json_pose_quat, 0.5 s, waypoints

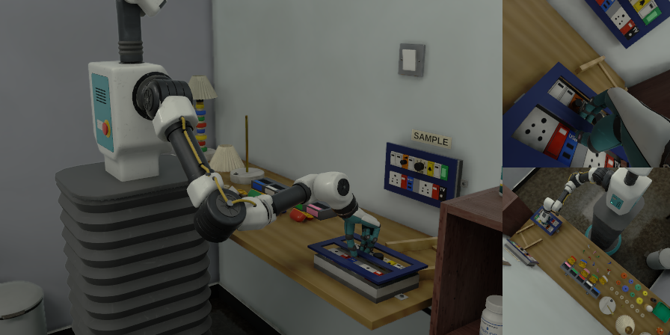R 426 -447 67, -2 -8 -100, 100 -1 -2, 18, tips 16 30 125, 24 63 126, 7 63 126, -10 43 56, -22 42 51. Base. Camera -551 -1439 682, 52 81 -27, 84 -54 -1
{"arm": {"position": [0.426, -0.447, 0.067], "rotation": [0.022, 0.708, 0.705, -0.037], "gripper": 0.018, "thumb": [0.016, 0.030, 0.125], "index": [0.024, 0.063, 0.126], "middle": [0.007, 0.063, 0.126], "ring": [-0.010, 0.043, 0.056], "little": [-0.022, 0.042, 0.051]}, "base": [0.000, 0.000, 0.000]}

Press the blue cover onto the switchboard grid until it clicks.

{"arm": {"position": [0.426, -0.447, 0.060], "rotation": [0.028, 0.712, 0.701, -0.027], "gripper": 0.003, "thumb": [0.017, 0.046, 0.120], "index": [0.022, 0.054, 0.123], "middle": [0.007, 0.056, 0.123], "ring": [-0.011, 0.042, 0.056], "little": [-0.021, 0.041, 0.051]}}
